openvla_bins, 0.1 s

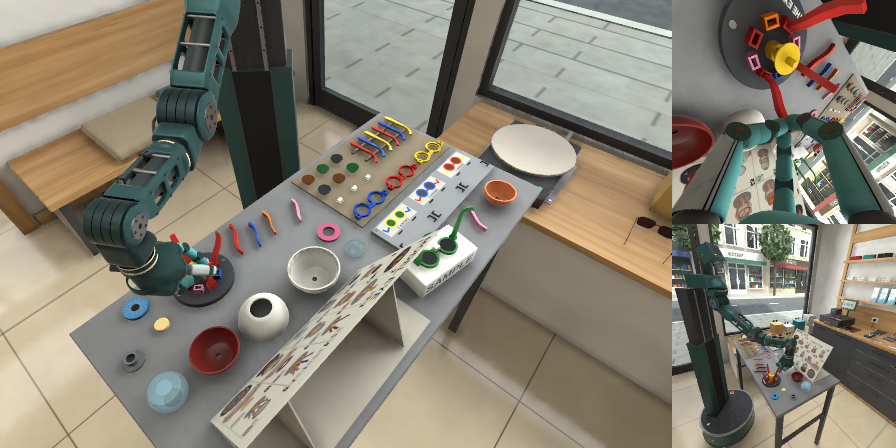R -256 89 774, 38 13 92, 51 -86 -9, 0, tips 0 -3 149, 8 5 152, -8 5 152. Base. Camera 759, 1 -66 -75

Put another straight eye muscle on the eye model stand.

128 129 129 128 128 128 0 128 128 128 128 128 128 128 128 128 128 128 128
